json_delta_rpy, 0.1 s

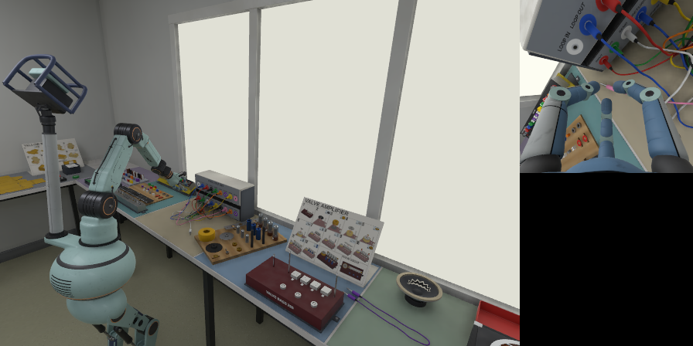R 631 9 158, 63 -24 -74, -74 9 -67, 24, tips 0 -20 147, 17 10 147, -17 11 146. Base. Camera -872 -1080 857, 89 33 -31, 35 -94 2

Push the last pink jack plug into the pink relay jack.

{"arm": {"position": {"x": -0.7, "y": 5.7, "z": -13.8}, "rotation": {"roll": 1.4, "pitch": 0.1, "yaw": 1.4}}}
